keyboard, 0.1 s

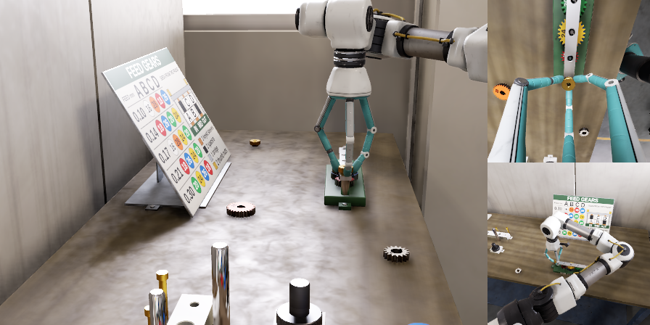R 199 357 1174, 0 100 -1, 82 -1 -57, 22, tips 0 -17 198, 14 9 198, -15 10 199. Base. Camera 1324, 0 28 96, 100 1 0

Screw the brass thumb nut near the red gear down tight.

> z10
